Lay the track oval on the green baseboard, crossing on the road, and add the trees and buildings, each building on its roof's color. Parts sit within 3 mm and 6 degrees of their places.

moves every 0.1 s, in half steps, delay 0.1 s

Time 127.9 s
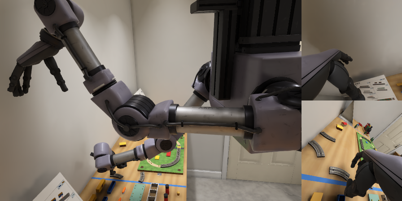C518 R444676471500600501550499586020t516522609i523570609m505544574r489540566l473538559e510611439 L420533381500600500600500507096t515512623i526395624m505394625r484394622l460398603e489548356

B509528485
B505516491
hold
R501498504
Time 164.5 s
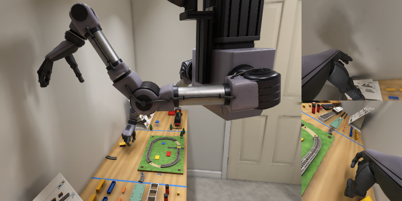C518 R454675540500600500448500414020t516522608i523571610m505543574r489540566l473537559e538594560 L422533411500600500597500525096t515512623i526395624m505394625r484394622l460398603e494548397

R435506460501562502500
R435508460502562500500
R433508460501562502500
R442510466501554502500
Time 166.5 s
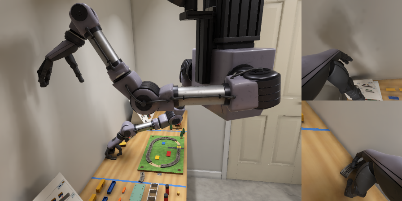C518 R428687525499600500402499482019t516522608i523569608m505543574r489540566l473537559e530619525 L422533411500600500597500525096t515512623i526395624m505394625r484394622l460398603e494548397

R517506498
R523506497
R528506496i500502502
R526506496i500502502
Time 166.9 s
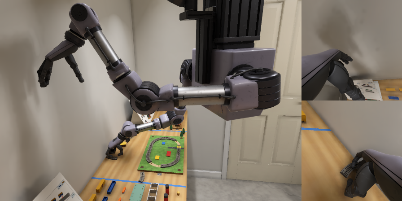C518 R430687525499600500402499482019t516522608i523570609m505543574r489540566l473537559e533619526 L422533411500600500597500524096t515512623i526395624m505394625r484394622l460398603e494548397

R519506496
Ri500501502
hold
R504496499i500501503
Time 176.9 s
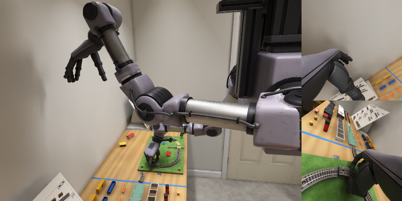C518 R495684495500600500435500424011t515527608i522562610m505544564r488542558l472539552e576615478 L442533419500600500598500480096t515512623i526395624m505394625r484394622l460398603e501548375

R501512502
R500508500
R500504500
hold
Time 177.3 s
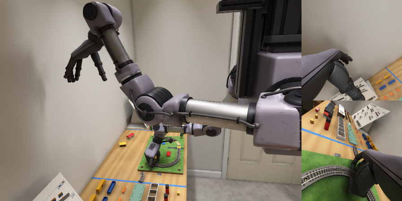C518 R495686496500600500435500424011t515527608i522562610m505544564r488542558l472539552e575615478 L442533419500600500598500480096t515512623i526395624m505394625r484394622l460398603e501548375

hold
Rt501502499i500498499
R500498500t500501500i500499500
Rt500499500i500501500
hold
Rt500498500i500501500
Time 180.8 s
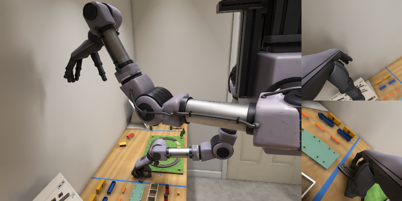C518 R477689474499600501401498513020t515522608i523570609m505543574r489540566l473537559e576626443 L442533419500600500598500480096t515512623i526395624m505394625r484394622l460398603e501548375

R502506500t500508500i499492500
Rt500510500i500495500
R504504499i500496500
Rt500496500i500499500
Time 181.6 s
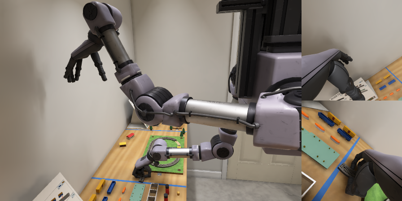C518 R478690474499600501401498513012t516526607i522562608m505544572r489540563l473537558e576626443 L442533419500600500598500480096t515512623i526395624m505394625r484394622l460398603e501548375

Rm500500497r500500497l500500498
Rt500503500i500496499m500500497r500500497l500500498
Rm500500497r500501497l500500498
hold
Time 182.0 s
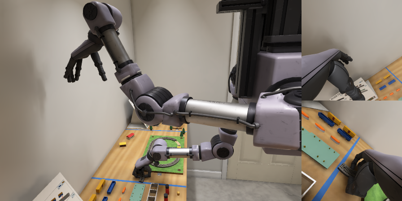C518 R478689474499600501401499513011t516527608i522562609m505544568r489540560l473537555e576626443 L442533419500600500598500480096t515512623i526395624m505394625r484394622l460398603e501548375

Rm500500497l500501498
R502502500m500501498r500501499
R502498500
R500488500
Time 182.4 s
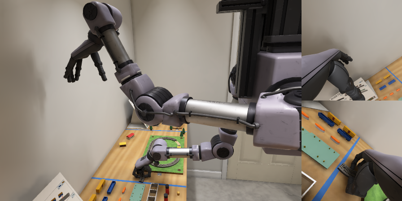C518 R478689474499600501401499513011t515527608i522562609m505544565r488542558l473538553e577626443 L442533419500600500598500480096t515512623i526395624m505394625r484394622l460398603e501548375

R500474500t501503499i500496499l500501499
R505450505
R514428518
R531418542500498500500
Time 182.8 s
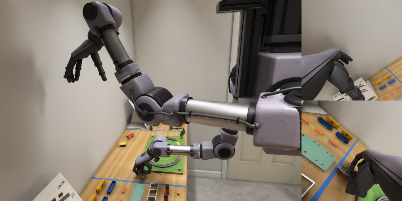C518 R479682475499600501401499513011t515527608i522562610m505545565r488542558l472539552e578626443 L442533419500600500598500480096t515512623i526395624m505394625r484394622l460398603e501548375

R551422565500496500500
R569438584498494500500
R577458592498494500500
R578476596500494500500
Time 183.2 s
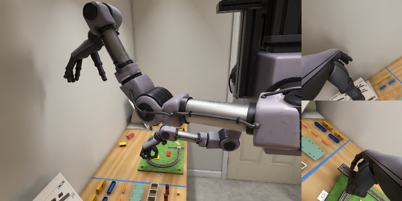C518 R491667489498600501401498510011t516527608i522562610m505545565r488542558l472539552e590625458 L442533419500600500598500480096t515512623i526395624m505394625r484394622l460398603e501548375

R579486601500494500500
R579498603498494500500
R577506602498494500500
R575512600500494500500
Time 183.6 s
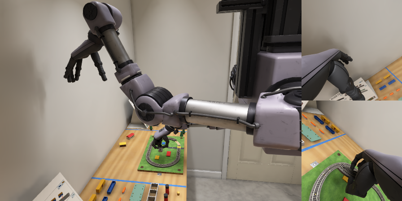C518 R508665511499600500400499506011t516527608i522562610m505545565r488542558l472539552e609611486 L442533419500600500598500480096t515512623i526395624m505394625r484394622l460398603e501548375

R575518602500492500500
R573524601500492500500
R573530603500494500500
R571536601500494500500
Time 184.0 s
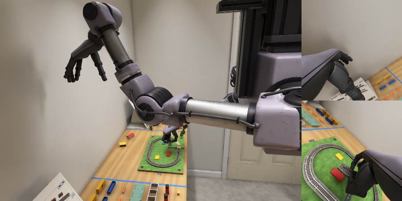C518 R524669533499600500400499500011t516527608i522562610m505545565r488542558l472539552e618592503 L442533419500600500598500480096t515512623i526395624m505394625r484394622l460398603e501548375

R568542598500492500500
R556542587500494500500
R542538567500494500500
R529534544
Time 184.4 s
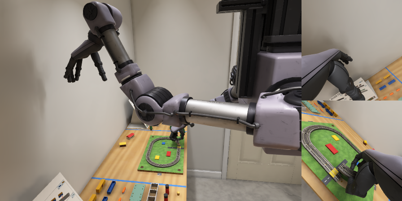C518 R538678553498600500400498495011t516527608i522562610m505545565r488542558l472539552e614587508 L442533419500600500598500480096t515512623i526395624m505394625r484394622l460398603e501548375

R517526524
R508516510500498498500
hold
hold
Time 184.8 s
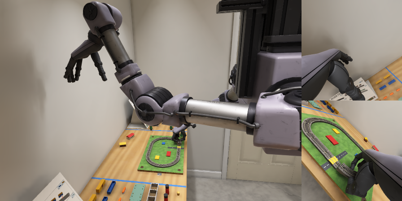C518 R541683558499600500400499493011t516527608i522562610m505545565r488542558l472539552e606592507 L442533419500600500598500480096t515512623i526395624m505394625r484394622l460398603e501548375

hold
R500508502500498500500
R500514500500496500500
R495512497500496500500
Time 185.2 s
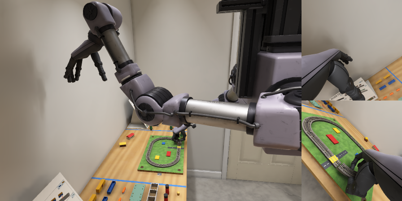C518 R541684558499600500400499492011t516527608i522562610m505545565r488542558l472539552e605592506 L442533419500600500598500480096t515512623i526395624m505394625r484394622l460398603e501548375

R492508498
R494510501
R500514500
hold
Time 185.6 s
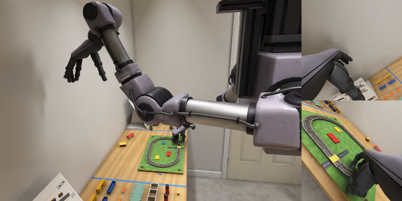C518 R540686558499600500400499491011t516527608i522562610m505545565r488542558l472539552e601594505 L442533419500600500598500480096t515512623i526395624m505394625r484394622l460398603e501548375

R500502500
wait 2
Rt500502500i500498499
Rt501500500i500499500
R500500500t500499500i500501500
hold
R500500500t500499500i500501500
Rt500498500i500501500
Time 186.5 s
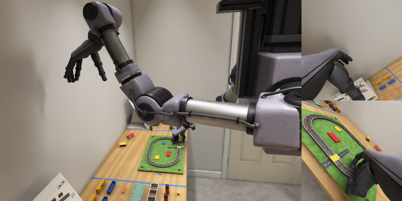C518 R540687558499600500400499491013t516526608i522563610m505545565r488542558l472539552e601595505 L442533419500600500598500480096t515512623i526395624m505394625r484394622l460398603e501548375

Rt500494500i500506500
R500498500i501509500m500499505r500499504l500499504
R500488500t500498500i501507500m500499507r500499505l500498505
R501476504t500501500i500502500m500499507r500499506l500499505
R510466521500504500500m500500504r500499504l500500504
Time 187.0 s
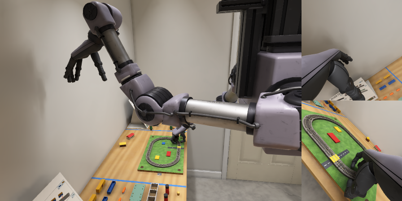C518 R540686557499600500400499491022t515521608i523571610m505543569r489541561l473538555e602594505 L442533419500600500598500480096t515512623i526395624m505394625r484394622l460398603e501548375

R516460539500508500500m500500503r500499503l500500503
R518468539500508500500r500500502
R512480527
R506492512500502500500
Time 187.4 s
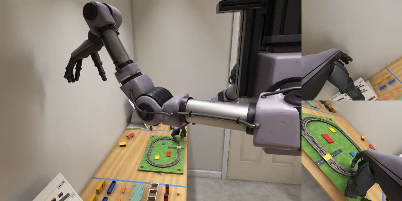C518 R543678564499600501400499495020t516522608i523571610m505543574r489540565l473538559e604589509 L442533419500600500598500480096t515512623i526395624m505394625r484394622l460398603e501548375

hold
hold
hold
R500500500
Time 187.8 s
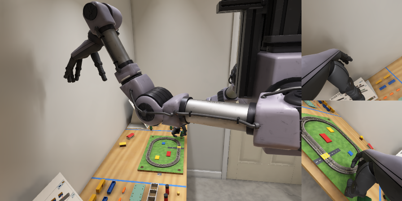C518 R543677565499600501400499496020t516522608i523571610m505543574r489540566l473538559e604588509 L442533419500600500598500480096t515512623i526395624m505394625r484394622l460398603e501548375

Rt500498504i500504505m500500504
Rt499489512i501515513m500502520
Rt499476515i502527514m500522541
Rt500472510i502525509m500555544
Rt501478502i502518501m500553527
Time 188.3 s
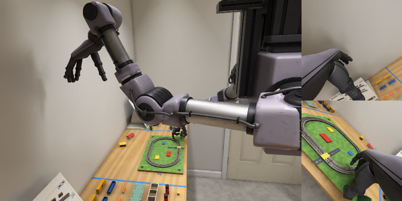C518 R543677565499600501400499496055t514504623i525594625m505555609r489540566l473538559e604588509 L442533419500600500598500480096t515512623i526395624m505394625r484394622l460398603e501548375

Rm500535508
Rm500517500
hold
Rm500504499
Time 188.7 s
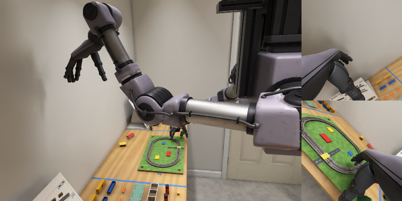C518 R543677565499600501400499496096t515488623i526606624m505604626r489540566l473538559e604588509 L442533419500600500598500480096t515512623i526395624m505394625r484394622l460398603e501548375

hold
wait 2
R487488493500502500500t500504501i500499500m500499500
R475476486t500510502i500496501m500496500
R469468483499502498500t500513501i499493501m500492500
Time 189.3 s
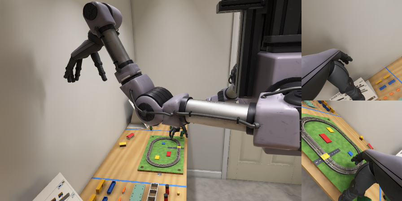C518 R542676565499600500400499497096t515489623i526605624m505606625r489540566l473538559e605588509 L442533419500600500598500480096t515512623i526395624m505394625r484394622l460398603e501548375

R468468480t500513501i499491501m500490500
R475478484500502500500t500511500i499490500m500490500
R484488488500502500500t499511500i499490500m500490500
R491492494t499511500i499490500m500489500
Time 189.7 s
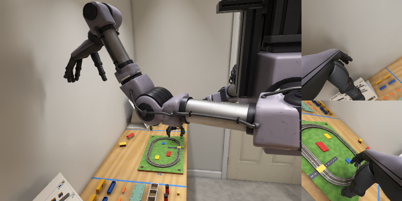C518 R536670561500600500400500498075t516505625i525594626m505595625r489540566l473538559e609585511 L442533419500600500598500480096t515512623i526395624m505394625r484394622l460398603e501548375

Rt500511500i499490500m500489500
Rt500511500i499490500m500489500
Ri499490500m500489500
Rt500502500m500495500
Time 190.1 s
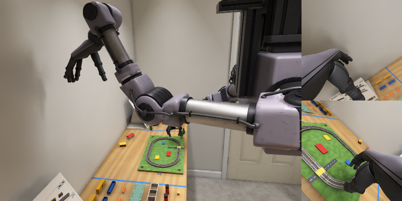C518 R535669560500600500400500499048t515518625i524581626m505581625r489540566l473538559e609584511 L442533419500600500598500480096t515512623i526395624m505394625r484394622l460398603e501548375

Rt500501500i500495500m500495500
Ri500498500m500499500
Rt500500499i500498500m500499500 B501499499
B506493492
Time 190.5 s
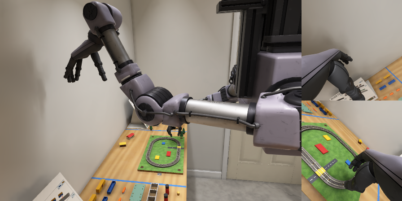C518 R535669560500600500400500498037t515522625i523574626m505574625r489540566l473538559e609584511 L442533419500600500598500480096t515512623i526395624m505394625r484394622l460398603e501548375

R500500502t500505499i500497499m500497499r500500499 B516482479
Rt500500501i500499500m500499500r500499500 B525470465
Rt500500501i500498500r500499500 B532462456
Rt500504500i500497500m500497500r500500499l500500499 B533461454
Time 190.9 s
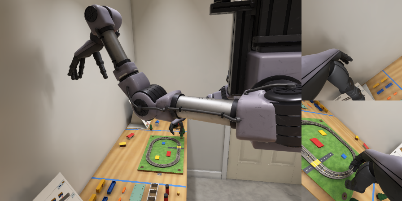C518 R541670571500600500400500504033t515524624i523571625m505572625r489540566l473538559e612584518 L440533436500600500597500475096t515512623i526395624m505394625r484394622l460398603e496548389

Rt500499500i500501500m500499500r500501500l500500501 B531463456
Ri500501500l500500501 B525471465
Rt500497500r500500501 B516482479
hold
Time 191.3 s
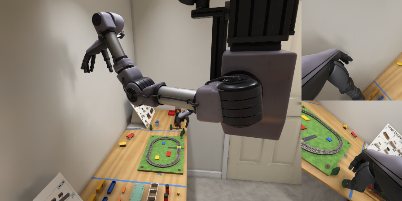C518 R556669595500600500401500517033t515523624i523571625m505571625r489540566l473538560e620584533 L439533474500600500593500462096t515512623i526395624m505394625r484394622l460398603e489548420

hold
hold
hold
hold
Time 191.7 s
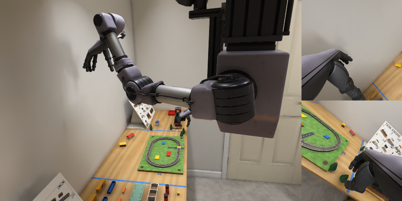C518 R558669597500600500402500518034t515522624i523571625m505571625r489540566l473538560e621584534 L439533477500600500592500461096t515512623i526395624m505394625r484394622l460398603e488548423

hold
R500504500500508500500
R498510500500518500500
R498520500500524500500
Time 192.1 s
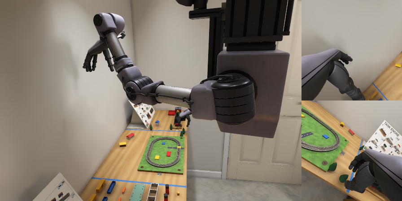C518 R558670597500600500403500522034t515522624i523571625m505571625r489540566l473538560e621584534 L439533477500600500592500461096t515512623i526395624m505394625r484394622l460398603e488548422

R496530501502528500500
R498540501502526500500
R498546500500520500500
R498538501500510500500
